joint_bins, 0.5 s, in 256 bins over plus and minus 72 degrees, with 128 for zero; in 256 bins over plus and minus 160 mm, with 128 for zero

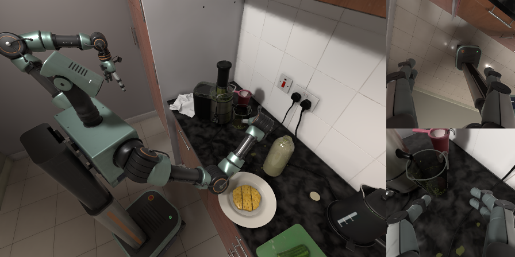R joints 41 32 82 55 -84 60, 693 -362 1034, 62 37 -69, 52 -86 0, 76, tips 0 -48 146, 12 46 147, -12 46 147. L joints 19 143 129 -36 77 -67, 314 326 1197, 0 0 -100, 0 -100 0, 126, tips 0 75 145, 12 -74 147, -12 -74 147. Torso joints 676. Camera -54 -614 1770, 49 47 -73, 66 -75 -4

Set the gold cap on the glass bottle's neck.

151 137 116 114 108 146 149 128 130 127 128 130 128 128 130 128 128 128 128 128 128 128 255 128 128 128 128 128 128 128 128 128 128
